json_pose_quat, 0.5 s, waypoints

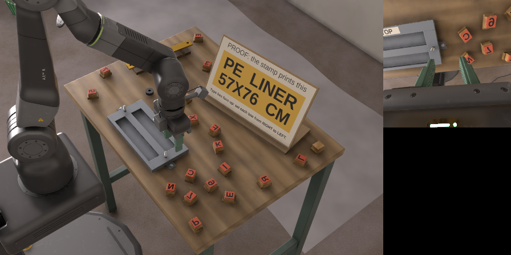R 365 -183 132, 0 1 -100, -5 -100 -1, 44. Base. Camera -72 -870 1114, 39 53 -75, 81 -59 0
{"arm": {"position": [0.365, -0.183, 0.132], "rotation": [0.004, -1.000, 0.026, 0.001], "gripper": 0.044}, "base": [0.000, 0.000, 0.000]}

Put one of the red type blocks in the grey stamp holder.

{"arm": {"position": [0.305, -0.364, 0.065], "rotation": [0.000, -0.999, 0.039, 0.000]}}
